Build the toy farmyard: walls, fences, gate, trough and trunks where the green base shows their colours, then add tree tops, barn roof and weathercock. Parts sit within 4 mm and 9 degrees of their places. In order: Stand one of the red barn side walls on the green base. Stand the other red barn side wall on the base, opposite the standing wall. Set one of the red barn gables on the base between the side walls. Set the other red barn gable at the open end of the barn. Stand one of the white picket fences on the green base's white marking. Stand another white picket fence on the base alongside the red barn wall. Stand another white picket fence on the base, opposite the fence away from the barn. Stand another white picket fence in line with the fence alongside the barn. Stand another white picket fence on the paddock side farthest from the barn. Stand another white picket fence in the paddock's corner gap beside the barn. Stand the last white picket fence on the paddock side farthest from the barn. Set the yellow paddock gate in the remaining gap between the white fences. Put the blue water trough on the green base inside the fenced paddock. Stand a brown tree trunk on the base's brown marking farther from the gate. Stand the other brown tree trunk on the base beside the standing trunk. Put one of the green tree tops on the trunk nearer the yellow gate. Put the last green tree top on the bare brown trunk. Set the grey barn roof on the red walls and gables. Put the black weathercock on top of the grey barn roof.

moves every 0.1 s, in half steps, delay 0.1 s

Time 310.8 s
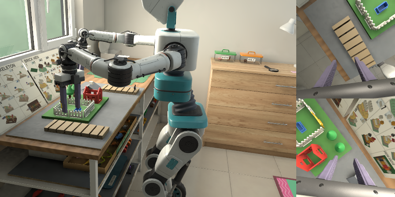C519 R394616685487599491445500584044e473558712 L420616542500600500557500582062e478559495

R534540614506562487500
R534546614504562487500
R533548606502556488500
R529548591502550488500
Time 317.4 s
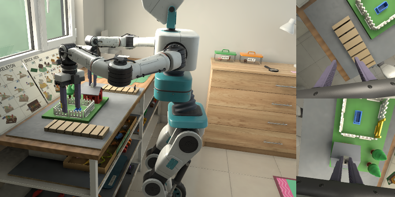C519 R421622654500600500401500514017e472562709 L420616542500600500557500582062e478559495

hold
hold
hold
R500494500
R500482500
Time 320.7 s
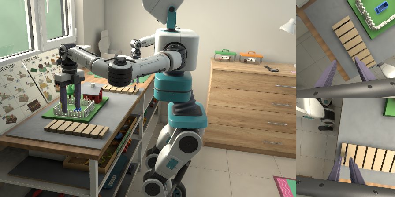C519 R483633715500600500401500517024e548549748 L420616542500600500557500582062e478559495

R474498543500480500500
R479504536500484500500
R486506525500490500500
R494504511
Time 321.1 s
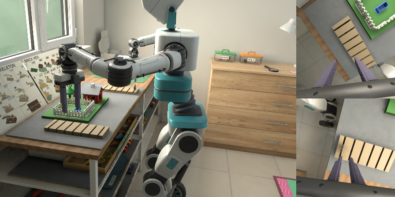C519 R478633722500600500400500505024e547549748 L420616542500600500557500582062e478559495

hold
R500500500
hold
R500498502500498500500
R497496507500494500500
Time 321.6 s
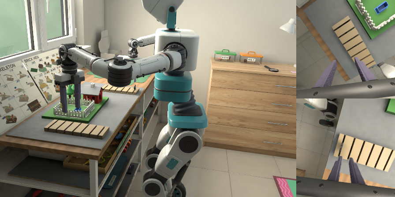C519 R478633723500600500400500504024e547549748 L420616542500600500557500582062e478559495

R490492514500488500500
R484492525500478500500
R477494536500470500500
R476500542500466500500
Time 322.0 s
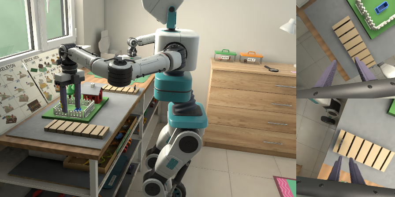C519 R475632727500600500400500491024e546550748 L420616542500600500557500582062e478559495

R478504540500466500500
R483508531500474500500
R489508520500482502500
R495504509
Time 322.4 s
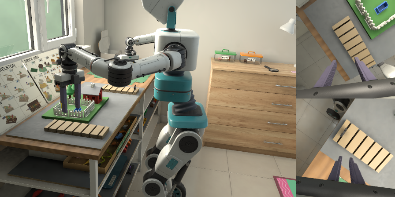C519 R471633735500600499405500469024e543551748 L420616542500600500557500582062e478559495

R499502504502498500500
hold
R500500500
R500498502
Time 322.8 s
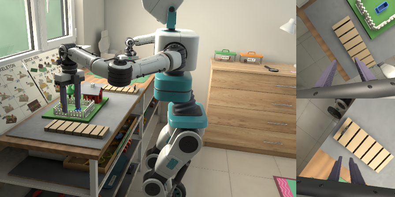C519 R470633736500600500406500467024e543551749 L420616542500600500557500582062e478559495

R500492514500502500500
R499488531500504500500
R497490557500506500500
R496498576500506500500
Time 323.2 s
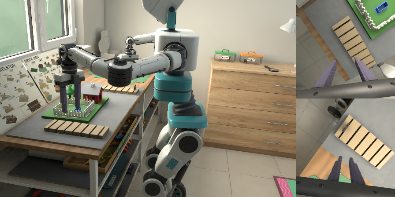C519 R470632740500600500405500469024e543551748 L420616542500600500557500582062e478559495

R498508565500504500500
R498512541500504500500
R499508520
hold
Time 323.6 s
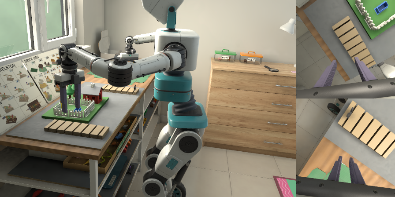C519 R469633752500600499404500472024e543551748 L420616542500600500557500582062e478559495

hold
hold
R493496509
R485494523
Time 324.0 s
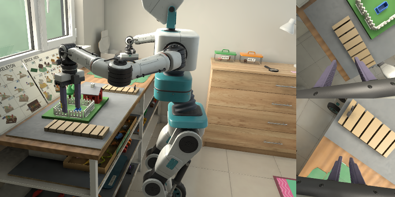C519 R469633753500600500404500472024e543551749 L420616542500600500557500582062e478559495

R474494539
R465498548
R470504541
R480508529
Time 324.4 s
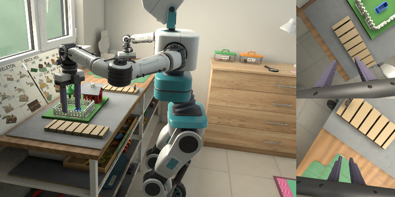C519 R463632761500600499404500472024e537554749 L420616542500600500557500582062e478559495

R490506516
hold
hold
hold
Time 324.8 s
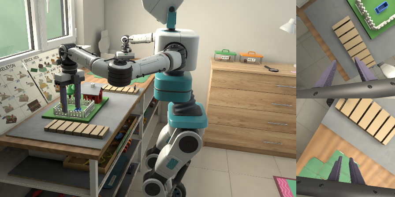C519 R461633764500600500404500472024e534555748 L420616542500600500557500582062e478559495

R489500506500494502500
R476500512500488502500
R470500513500486500500
R474498512500488500500e469504499
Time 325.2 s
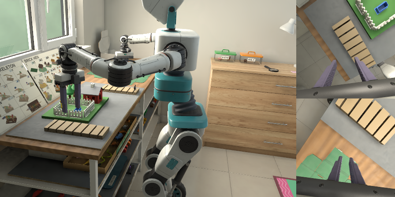C519 R458633766500600500406500467024e532556748 L420616542500600500557500582062e478559495

R483498509500492500500
hold
hold
hold
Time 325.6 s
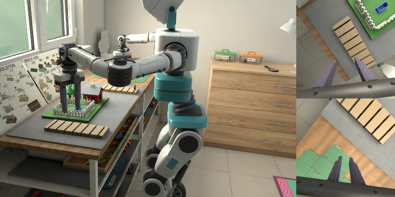C519 R455633767500600499407500462024e527557748 L420616542500600500557500582062e478559495

R500500502500508500500
R498498502500518500500
R496498503498532498500
R495496505496544499500
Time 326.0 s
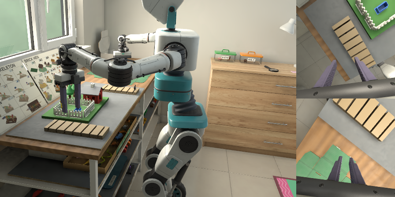C519 R455633768500600499404500471024e527557748 L420616542500600500557500582062e478559495

R495496505496554499500
R495496505494560501500
R493496507494562501500
R493496509494562501500
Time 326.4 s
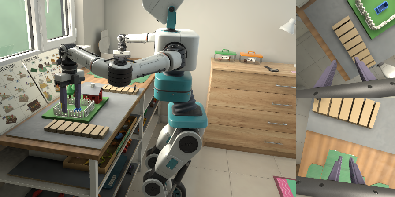C519 R454632769499600495401500513024e525557747 L420616542500600500557500582062e478559495

R491498507494562501500
R491498507496562503500
R491498507496562503500
R493498509497562505500
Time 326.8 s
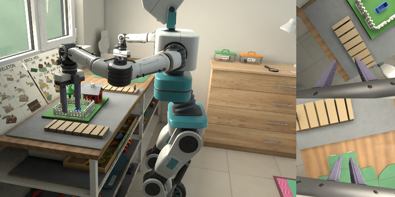C519 R452632770495600493417500556024e524558747 L420616542500600500557500582062e478559495

R491498509497562505500
R491500509497562505500
R491502509497562505500
R491502509497562505500
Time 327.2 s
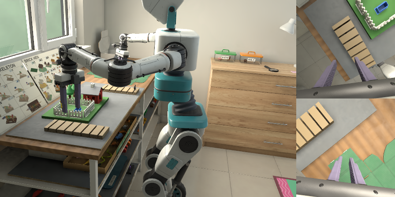C519 R450632772489599494452500588024e526557747 L420616542500600500557500582062e478559495

R491500509499562506500
R492500511501562506500
R494502511501562506500
R494502511499562506500
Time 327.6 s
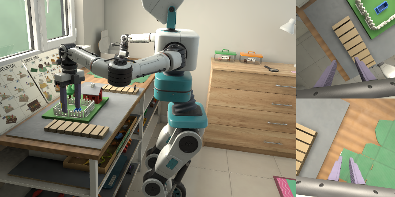C519 R448632775483598500497500600024e529557748 L420616542500600500557500582062e478559495

R494502513501562506500
R492502513501562506500
R494502513503562506500
R494502513503562504500
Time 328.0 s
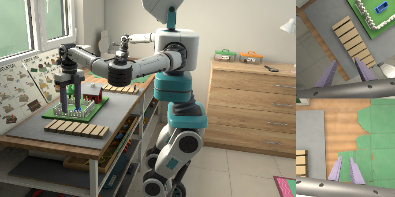C519 R447632778480598509543500590024e531556748 L420616542500600500557500582062e478559495

R496502511503558504500
R495502509503550504500
R497500509502538502500
R499500506502524502500
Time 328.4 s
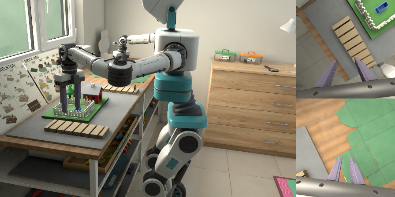C519 R446633780483597518575500566024e530557748 L420616542500600500557500582062e478559495

R500500502502512502500
hold
R500500500
hold
R500500498500498500500
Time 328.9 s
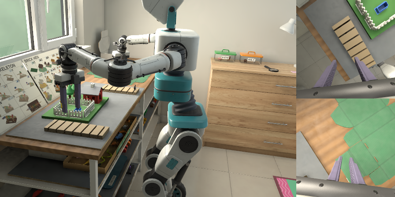C519 R446633780484596521580500560024e529557748 L420616542500600500557500582062e478559495

R503500491498492498500
R509500482498484498500
R515498467498470498500
R521498456497458496500
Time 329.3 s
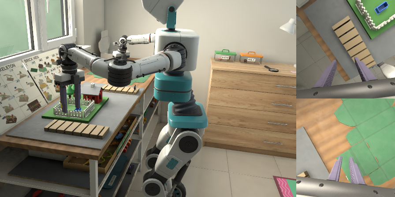C519 R447633777483597519574500567024e530557748 L420616542500600500557500582062e478559495

R528498445495448495500
R531498438495444495500
R531498438495442495500
R532498436497442492500
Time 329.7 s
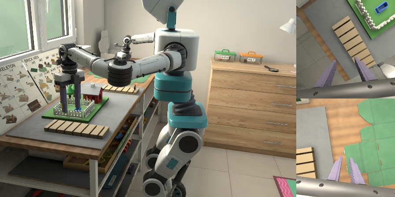C519 R453632765481598509543500590024e538553749 L420616542500600500557500582062e478559495

R532498436497442492500
R533498438497442492500e522496500
R533498440499440492500e520498501
R533498440499440494500e520498501
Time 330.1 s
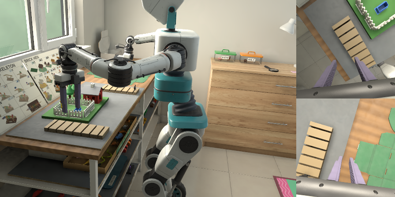C519 R460632752484599500500500600024e544550748 L420617542500600500557500582062e478559495

R533498440501442494500
R535498440501442492500
R535498442501442492500
R533500442503442493500
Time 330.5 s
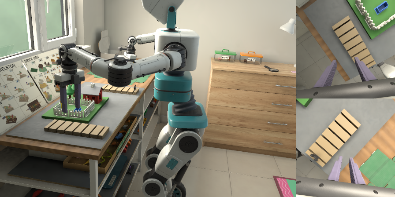C519 R468631739490599496456500590024e548550748 L420616542500600500557500582062e478559496

R535500442503442493500
R533500442503442493500
R533502442503442495500
R531506442505442495500
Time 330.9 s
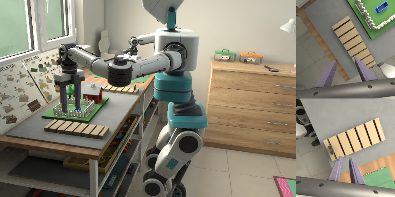C519 R476631726497600496422500562024e549549748 L420616542500600500557500582062e478559496

R530508449506448497500
R525508455504454497500
R519508467502466498500
R513508478502478498500
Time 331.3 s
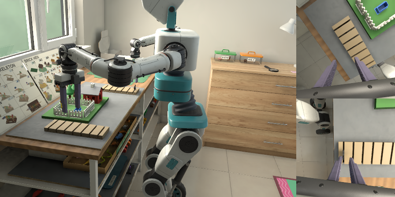C519 R482633715499600500404499529024e548549748 L420616542500600500557500582062e478559496

R506506489
R502502498500498500500
hold
hold
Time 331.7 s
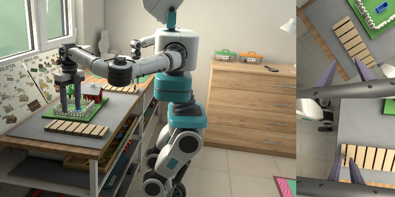C519 R483634713500600500402500522024e547549748 L420616542500600500557500582062e478559496

R500516500500498500500
R500532500500496500500
R500538500
R500536500
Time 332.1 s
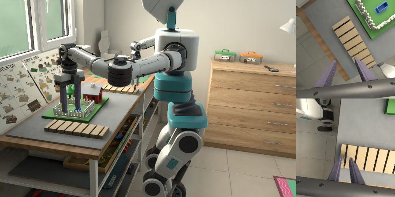C519 R483638713500600500402500520024e547550748 L420616542500600500557500582062e478559495

R500526500
R502516500
R500508500
hold
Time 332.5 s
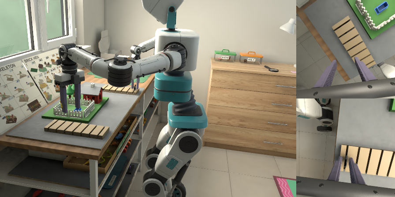C519 R483643713500600500402500520024e545550748 L420616542500600500557500582062e478559495

hold
R500500500500500500476
hold
hold
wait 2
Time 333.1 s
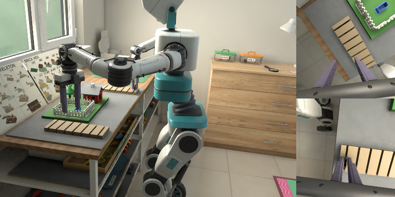C519 R483643713500600500402500520005e545551748 L420616542500600500557500582062e478559495

hold
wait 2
R500486498
R500472500
R500464500
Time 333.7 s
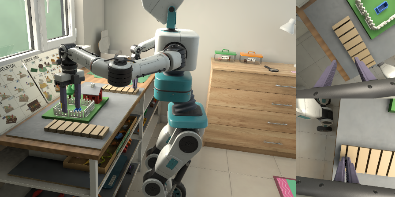C519 R483641713500600500402500520005e545550748 L420616542500600500557500582062e478559495

R498458498
R491454491
R478450479500498500500
R460450462
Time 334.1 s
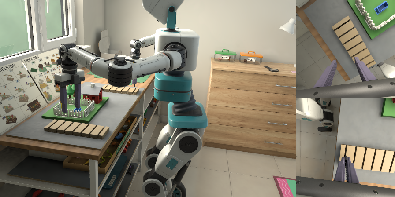C519 R482632712500600500402500520005e547549748 L420616542500600500557500582062e478559496

R443450446
R431450436500498498500
R424450429e378526485
R419450426500498500500
